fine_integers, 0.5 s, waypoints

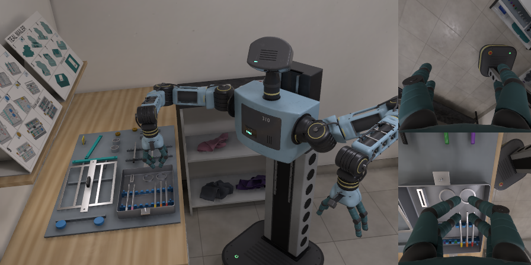R 445 -257 88, -3 3 -100, -79 61 4, 11, tips 19 -14 131, 19 13 131, -19 14 131, -19 -15 130. L 252 441 111, 0 0 -100, 0 -100 0, 112, tips 19 66 131, 19 -66 131, -19 -66 131, -19 66 131. Base. Camera 1131 837 980, -55 -66 -51, -74 67 -6
44452,-25720,8792,13844,-28061,-657,1104,1857,-1387,13093,1857,1337,13079,-1857,1411,13068,-1857,-1452,13041,25194,44078,11074,31392,22,-26,11170,1855,6610,13104,1857,-6614,13101,-1857,-6614,13101,-1857,6613,13102,0,0,0

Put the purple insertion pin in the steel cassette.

31720,-38975,5550,14013,-28344,795,986,1857,-1315,13164,1857,1352,13144,-1857,1299,13132,-1857,-1349,13105,25177,44046,11098,31395,19,-20,11170,1855,6610,13104,1857,-6615,13101,-1857,-6614,13101,-1857,6613,13101,-4,-28,-3
